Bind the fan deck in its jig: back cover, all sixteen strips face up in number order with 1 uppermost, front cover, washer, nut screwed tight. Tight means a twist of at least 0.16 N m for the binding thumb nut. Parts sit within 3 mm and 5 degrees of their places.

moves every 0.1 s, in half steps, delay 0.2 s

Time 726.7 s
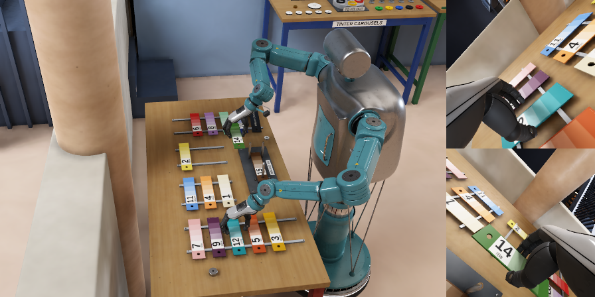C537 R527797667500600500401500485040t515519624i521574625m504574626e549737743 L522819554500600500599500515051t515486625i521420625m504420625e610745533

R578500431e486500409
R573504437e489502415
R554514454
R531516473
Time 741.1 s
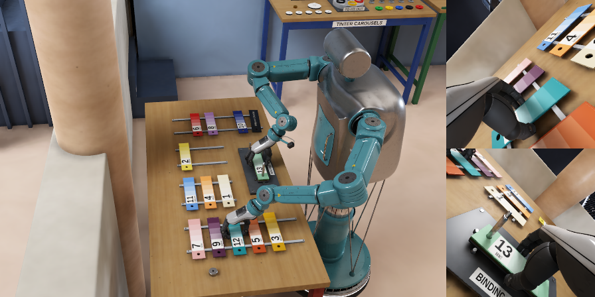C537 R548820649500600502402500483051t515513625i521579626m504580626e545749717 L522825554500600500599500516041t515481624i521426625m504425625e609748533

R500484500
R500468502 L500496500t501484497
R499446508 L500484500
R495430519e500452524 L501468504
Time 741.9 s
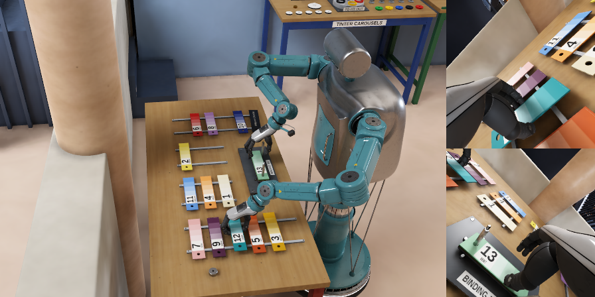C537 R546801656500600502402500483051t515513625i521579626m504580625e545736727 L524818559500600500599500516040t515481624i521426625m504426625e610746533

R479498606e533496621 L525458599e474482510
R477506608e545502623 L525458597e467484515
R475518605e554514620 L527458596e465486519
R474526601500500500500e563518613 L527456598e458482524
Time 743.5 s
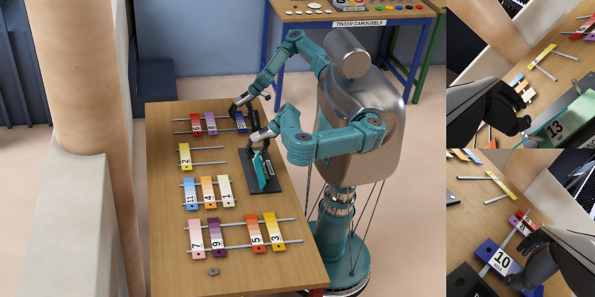C537 R530819736500600500401500484051t515513625i521579626m504580625e598746793 L546797643500600500599500516013t516464621i520439623m504433624e569737575

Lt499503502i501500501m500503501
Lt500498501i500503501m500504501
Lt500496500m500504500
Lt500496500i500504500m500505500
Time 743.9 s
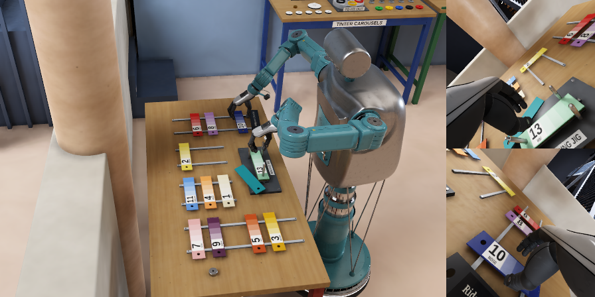C537 R530819737500600501401500485051t515513625i521579626m504580625e599746794 L547798647500600500599500516016t515468624i521438625m504436625e568738579

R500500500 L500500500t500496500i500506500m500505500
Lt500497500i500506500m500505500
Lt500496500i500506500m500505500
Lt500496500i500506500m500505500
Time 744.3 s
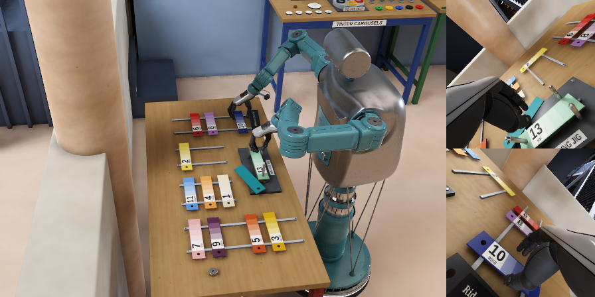C537 R530819737500600501401500485051t515513625i521579626m504580625e599746794 L547798647500600500599500516006t515464624i521444626m504442625e568738579

L494506497500496498500t500507500i500492500m500494500
L485516492499492494500t500513500i500484500m500488499
L476526486499486492500t500518500i500482500m500487499
L469536481500480488500t500519500i500483500m500486500
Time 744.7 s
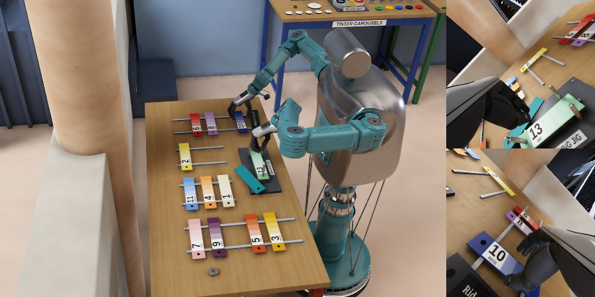C537 R530819737500600500401500485051t515513625i521579626m504580625e599746794 L546799646502600500598498518013t516467624i521441626m504439625e568739579

L463542478498478486500i500486500m500486501
L461544476498478486500
L461544476498478486500i500496499m500494500
L461544476500478486500
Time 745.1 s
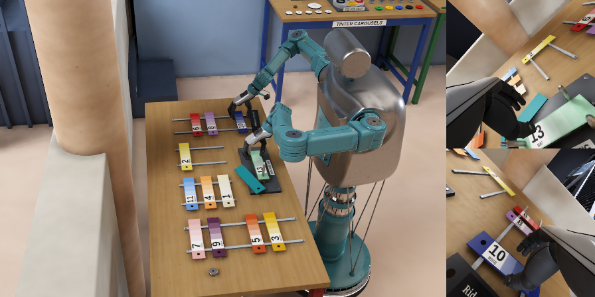C537 R530819737500600500401500485051t515513625i521579626m504580625e599746794 L539808642512599500594489533048t515485624i521421626m504422626e568744579

L467542480500480488500
L476538486499486492500e498516510
L485526492499492496500
L494512497
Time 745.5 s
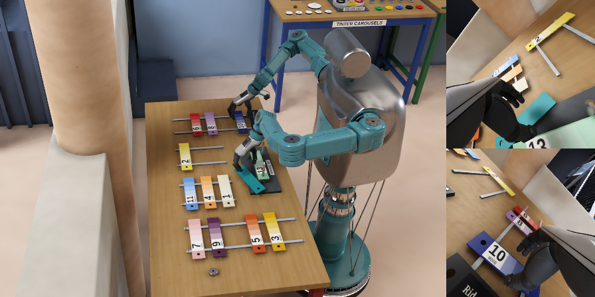C537 R530819737500600501401500485051t515513625i521579626m504580625e599746794 L533816638521598502587480546051t515486624i521421625m504420625e567749580

hold
hold
hold
L502508500
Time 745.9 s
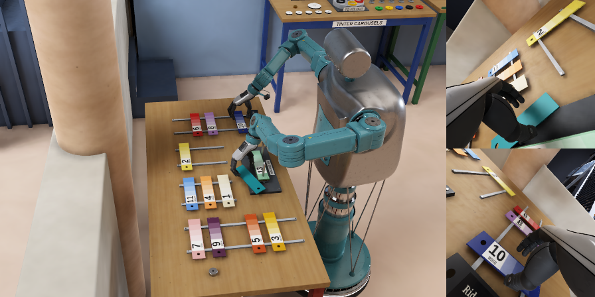C537 R530819737500600500401500485051t515513625i521579626m504580625e599746794 L532818638522598502586480547051t515486624i521421625m504420625e567749581

L502518500
L504524501
L504520501
L504518501
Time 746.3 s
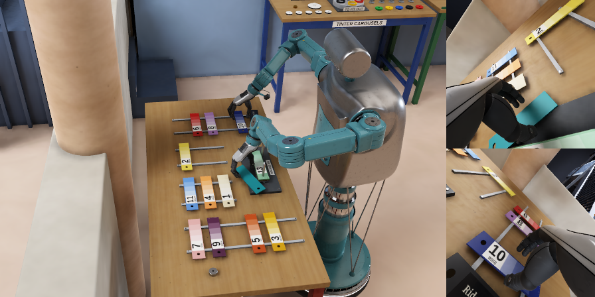C537 R530819737500600500401500485051t515513625i521579626m504580625e599746794 L532822638522598502586480547051t515486624i521421625m504420625e567751581

L504516501
L502510500
hold
hold
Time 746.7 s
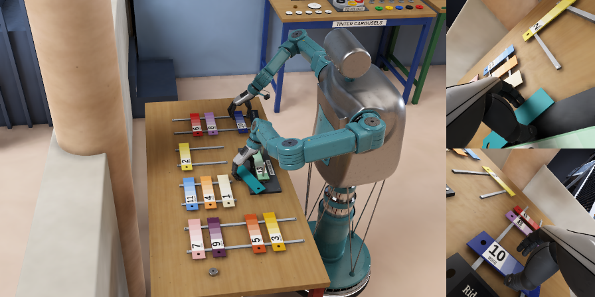C537 R530819737500600500401500485051t515513625i521579626m504580625e599746794 L533824638521598502586480547051t515486624i521421625m504420625e568753581

Rt500497500i500504500m500503500 Lt500494500i500505500m500505500
hold
Lt500494500m500505500
Lt499500500i500499500m500505500
Lt500497500i500502500m500501500
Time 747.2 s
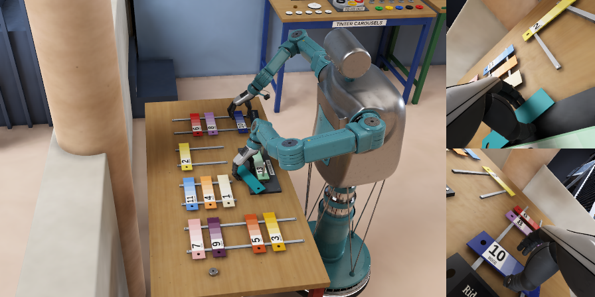C537 R530819737500600500401500485057t515511625i521583626m504583625e599746794 L533824638521598502586480547042t515482624i521425625m504425625e568753581

Lt500490498i500506499m500502499
Lt501484497i499510499m500504499
Lt501484497
Lt501484497i499511498m500506498
Lm500507498
R500492500 L498492500
R500476500 L496480499m500506499
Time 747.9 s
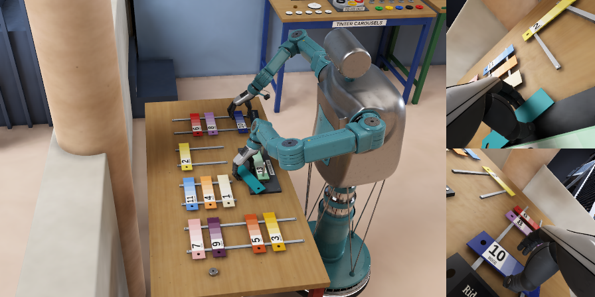C537 R530819737500600500401500485057t515511625i521583626m504583625e599746794 L533824638521598502586480547040t515480624i521426625m504425625e568753581

R500458500 L494466501
R500444500 L494458501
R500426498 L494444499e499464496
R499406496 L496420499e499450492
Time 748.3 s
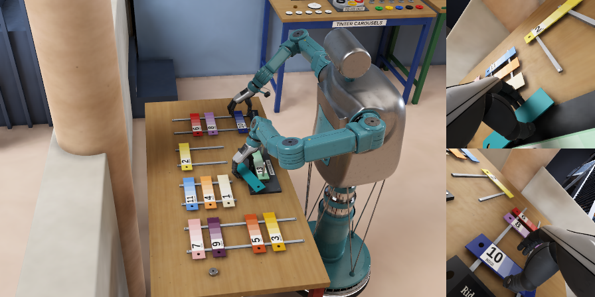C537 R530813737500600500401500485057t515511625i521583626m504583625e602745794 L532819638521598502586480547040t515481624i521426625m504425625e567750581

R497412483492500499500 L498404500502500500500e502446490
R494440465478500497500 L498398500504500503500e506446485
R488466449468500495500 L496416499511500506500
R485482441462500494500 L494448499525502510500
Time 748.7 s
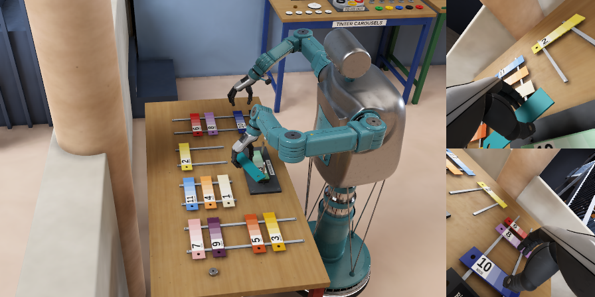C537 R529794733501600493401500485057t515511625i521583626m504583625e603744795 L531799638520598504586480547040t515481624i521426625m504425625e568739579

R484488437462500494500 L490472498532502513500
R486488435462500494500 L488480496536502516500
R486488437462500494500 L490482498536502516500
R486490437462500494500 L490484500536502516500
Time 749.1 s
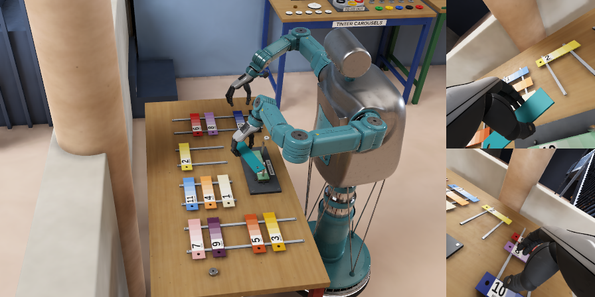C537 R526791719506594467401501484057t515511625i521583626m504583625e597742793 L529791638511596524589479541040t515481624i521426625m504425625e572739568

R486490437462500496500 L490486500536502516500
R488490437462500496500 L490486498536502516500
R488490437462502494500 L490484498536502516500e534524455
R486490435462502494500e464498484 L488484500536502516500
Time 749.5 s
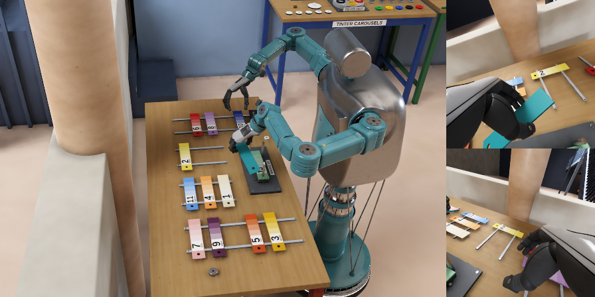C537 R524788707509584446401500484057t515511625i521583626m504583625e592742791 L527788639502589545591480535040t515481624i521426625m504425625e579745557

R486492435462500494500e462500482 L488486500536504514500
R486490435462500496500e461502480 L490486500536502514500
R488492437462500494500 L490488500534502516500
R486492435462500494500 L490488500534502516500
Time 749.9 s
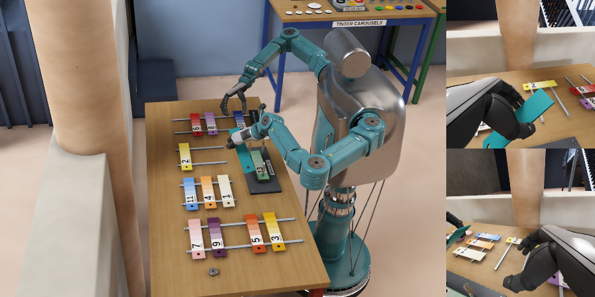C537 R521786692512565425401501484057t515511625i521583626m504583625e583742787 L524784640494574567594482528040t515481624i521426625m504425625e586751549

R486492435462500494500 L488486500536502516500
R488492433462500496500 L488488500536502516500
R486492433462500496500 L488488502536502516500
R484494437461502494500 L489488504536502516500
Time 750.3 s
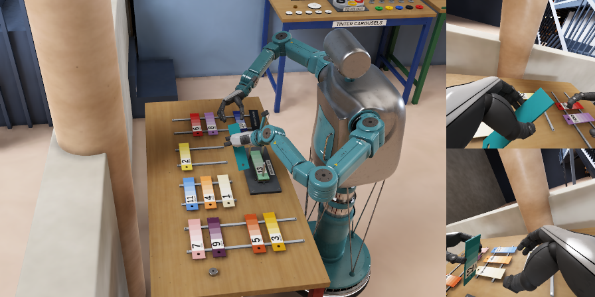C537 R519782675515539409401500484057t515511625i521583626m504583625e575750781 L521780641487551585597487522040t515481624i521426625m504425625e592759545

R486494437462502494500 L488488502536502516500
R486494437462502494500 L488488502536502516500
R489494444468502495500 L488488502536502516500
R491496458476502496500 L487488504536502516500
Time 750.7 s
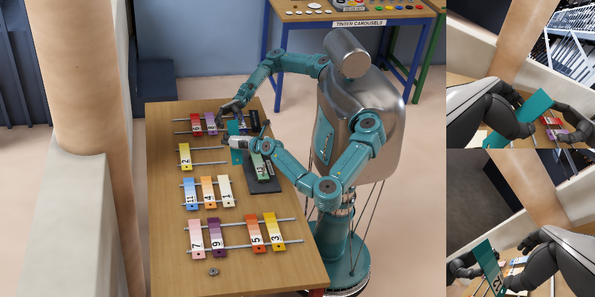C537 R516780661516512402401500484057t515511625i521583626m504583625e572771772 L519776642485526595598493518040t515481624i521426625m504425625e597770545

R494498477486500498500 L489490504530502513500
R498500489494500499500 L493492503523500510500
R500498498 L496496501515500506500
hold
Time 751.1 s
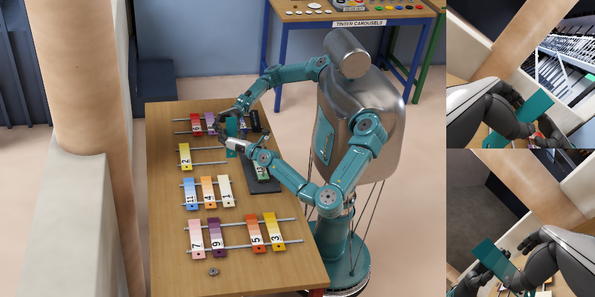C537 R514779655516500401401500484057t515511625i521583626m504583625e571779766 L516773643485503599599499516040t515481624i520426625m504425625e600780550

hold
hold
hold
hold
R505510485498502500500t500501500
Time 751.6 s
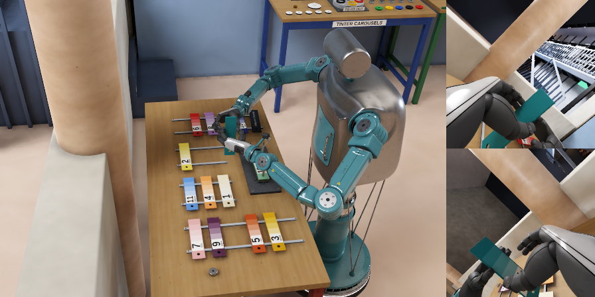C537 R514779655515500401401500485057t515511625i521583626m504583625e571779766 L516773643485500599599500515040t515481624i520426625m504425625e600782550

R507520471498504500500t500506500i500497500m500498500
R505520466500506500500t500503500i500498500 L500500500t500484497i501510498
R503510468t500503500i500498500
R505504470500502500500t500508499i500494500m500497500
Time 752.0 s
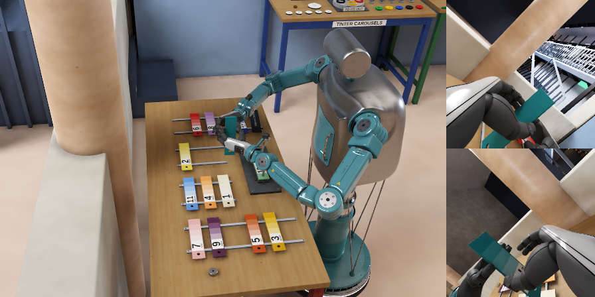C537 R515782650513500401401500487052t515514625i521581626m504582625e574788760 L516773643485500599599500515040t515481624i521426625m504425625e600782550

R502502474t500502500i500498500m500499500
R503502484t500498500m500499500
R501500494t500495500i500502500
hold
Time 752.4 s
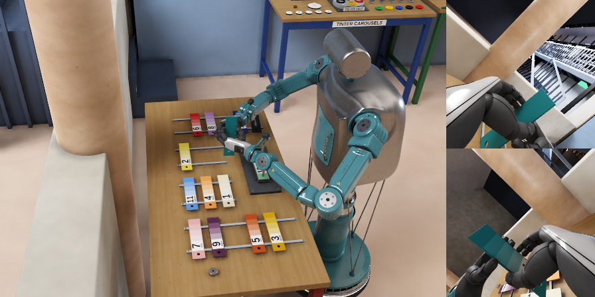C537 R516782645512500401401500488048t515516624i521579626m504580625e575793755 L516773643485500599599500515040t514481624i522426625m504425625e600782551

Rt500499500
Rt500503500i500497500m500497500
Rt500505500i500495500m500495500
Rt500505500i500495500m500495500
Rt500504500i500495500m500495500
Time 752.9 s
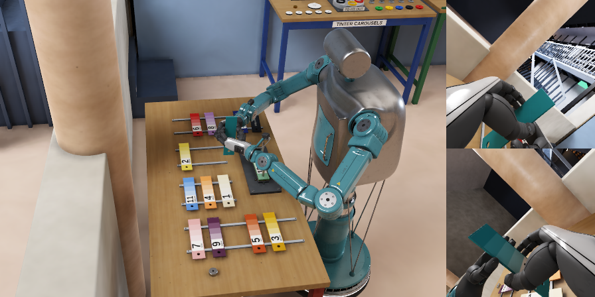C537 R516782645512500401401500488044t515517624i521576626m504577625e575793755 L516773643485500599599500515040t514481624i522426625m504425625e600782551

Rt500499500i500499500m501500500
Rt500505499i500496499m500499499 Lt502484497i499509498
Rt500512498i500493498m500497499
Rt501516497i500490498m500495499
hold
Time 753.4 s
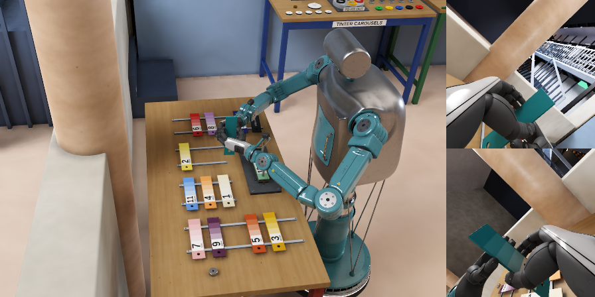C537 R516782645512500401401500488042t515518624i521574625m504576625e575793755 L516773643485500599599500515040t515481624i521426625m504425625e600782550

Rt501515497i499489498m500495499
Rt500509498i499493499m500495499
Rt500502500i500496500m500497500
Rt500498502i500499501m500499501
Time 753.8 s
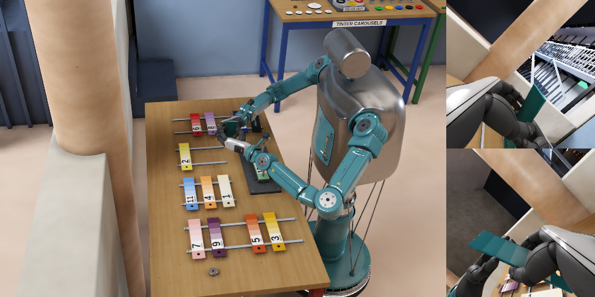C537 R516782645512500401401500488022t516531622i521566624m504569624e575793755 L516773643485500599599500515039t515480624i521425625m504427625e600782551

Rt500498501m500501501 Lt502488498i499508499m500502499
Rt500502500i500497500m500499500 Lt501496500i500503500m500501500
Rt501505499i500496499m500498500 Lt500501500i500499500m500499500
Lt500501500i500499500m500498500
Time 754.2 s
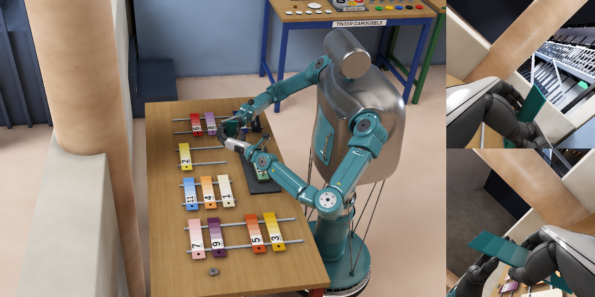C537 R516782645512499401401500488026t515527624i521567625m504569625e575793755 L516773643485500599599500515039t515480624i521425625m504427625e600782551

Rm500498500 Lt500502500i500498500m500497500
Lt500502500i500498500m500497500
Lt500504500i500496500m500496500
Ri500496500 Li500498500
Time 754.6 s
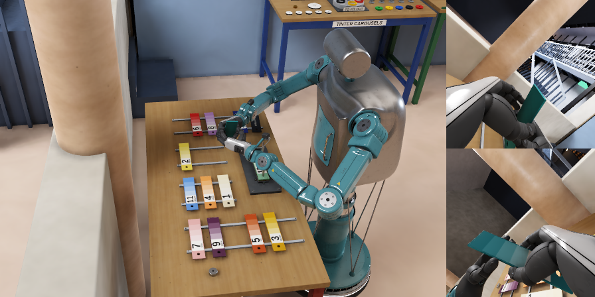C537 R516782645512500401401500488023t515528623i521566625m504566625e575793755 L516773643485500599599500515043t515483624i521423625m504425625e600782551

Lm500497500
hold
hold
hold
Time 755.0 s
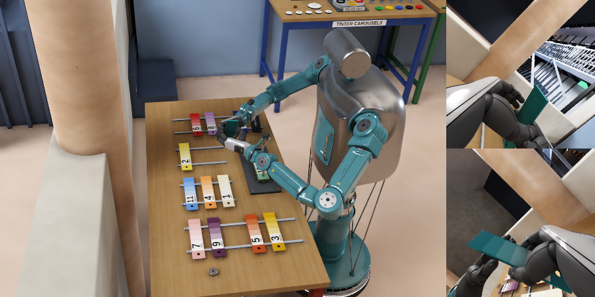C537 R516782645512500401401500488023t515528623i521566625m504566624e575793755 L516773643485500599599500515050t515486624i521421625m504421625e600782551

Le505514509
Le510526516
Le511532518
Le511534520
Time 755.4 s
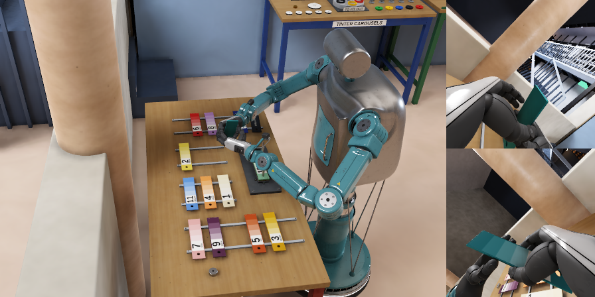C537 R516782645512500401401500488023t515528623i521566625m504566624e575793755 L516772643485500599599500515050t515486624i521421625m504421625e601785552

Le512538526
Le515544535
Le517552545
L502500490e517538531
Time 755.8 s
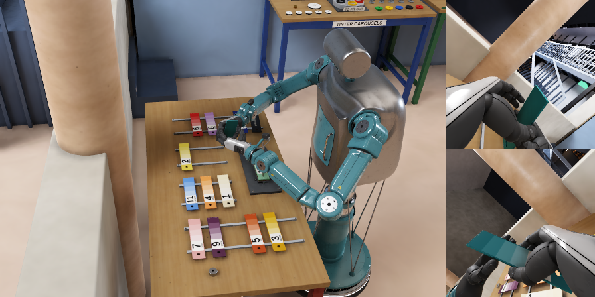C537 R516782645512500401401500488023t515528623i521566625m504566624e575793755 L516772643485500599599500515050t515486624i521421625m504421625e604793557

L504500474e517508497
L507500455e520482465
L508500438
L506502436494500499500
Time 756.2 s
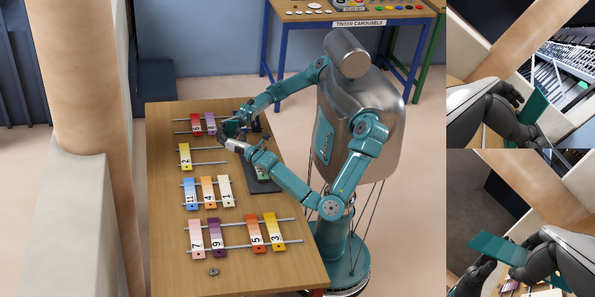C537 R516782645512499401401500488023t515528623i521566625m504566624e575793755 L517772639485500599599500515050t515486624i521421625m504421625e608796558

L499504443484500497500
R498500502502500500500 L493508454474500496500
R497500506508500501500 L488510464466500495500
R494502511518500503500 L483512467462500494500
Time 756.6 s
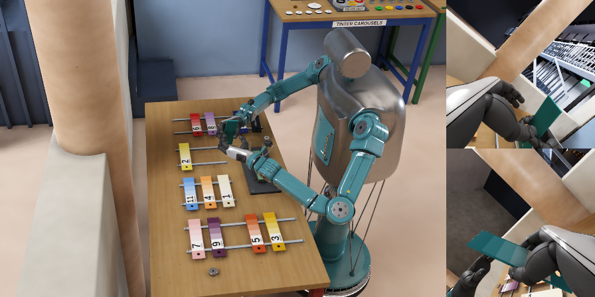C537 R516782645512500401401500488023t515528623i521566625m504566624e574793755 L517774626485510598599500516050t515486624i521421625m504421625e610788548

R491504517528500504500e477456527 L483512469461500494500
R489504520534498505500e471444532 L482512471461500494500
R488504524536498504500e473442528 L483512469462500496500
R490504525538500504500e476446522 L482514471462500494500
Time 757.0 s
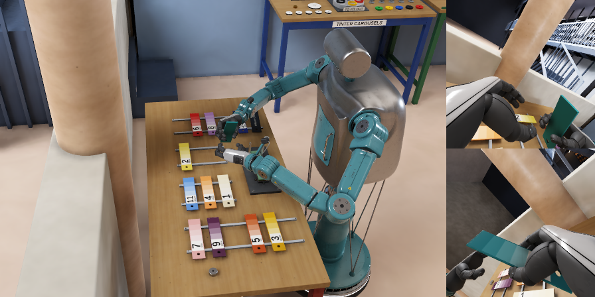C537 R514784648512518402401499487023t515528623i521566625m504566624e570785759 L514777619486538592599500516050t515486624i521421625m504421625e606780545

R490504523538500506500 L482512471462500494500
R488504522538498506500 L484512473461500494500
R486504522536498504500 L482512473461500494500
R488504522536500504500 L482514473462500494500
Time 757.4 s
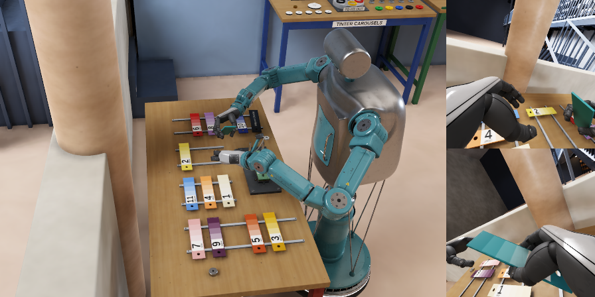C537 R512785653512541409401499487022t515528623i521566625m504566624e566775763 L511781613488559580599500515050t515486624i521421625m504421625e601774544

R490506523536500506500 L484514471462500494500
R489508520536498506500 L484514471460500496500
R487512520536498506500 L482514473461500494500
R485518518532500503500 L482514475462500494500
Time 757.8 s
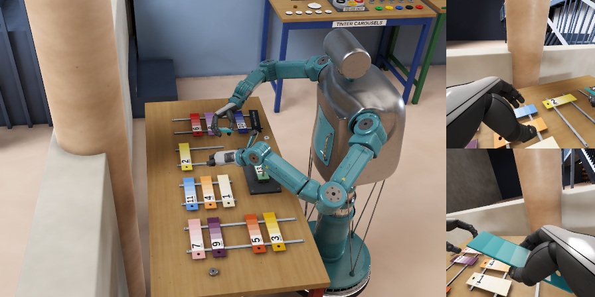C537 R509788659510566425401499486022t515528623i521566625m504566624e562767763 L507785605491581557599500515050t515486624i521421625m504421625e596768546

R485522516528500502500 L482514475462500494500
R486526514526500504500 L482516475461500494500
R484530514526500504500 L484516473461500494500
R484534514526498504500 L484516475462500496500
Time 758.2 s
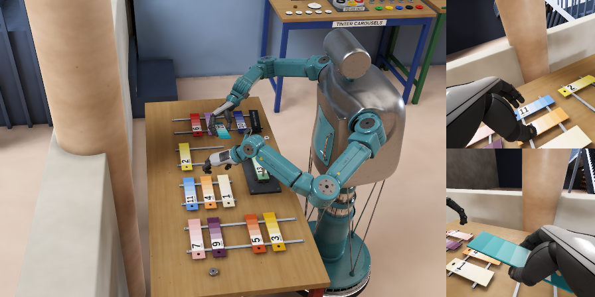C537 R506793663508580441401500486022t515528623i521566625m504566624e559764761 L503789599495594533599500515050t515486624i521421625m504421625e589764549

R484534514528498504500 L482516475462500496500
R483534516526500504500e487490482 L485514477468500495500
R484534514526500504500 L490510484476500496500
R484534514526500504500 L493506491484500497500
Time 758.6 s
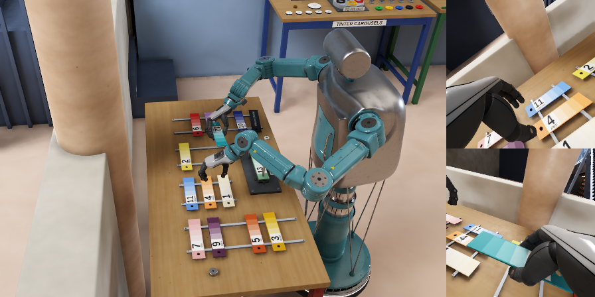C537 R503800666506589456401500485022t515528623i521566625m504566624e557763757 L500792593499600509599500515050t515486624i521421625m504421625e584760553

R484534514526500504500
R484530514524500504500
R488524510520500503500 L500500498
R493516507512500502500
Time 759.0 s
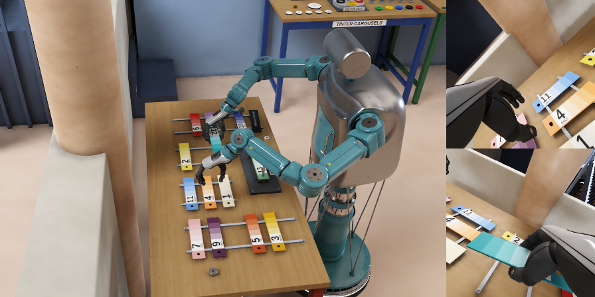C537 R499808671504597475401500485022t515528623i521566625m504566624e554762753 L499793591500600500599500515050t515486624i521421625m504421625e583760555

hold
R500502500502500500500
R500500500
hold
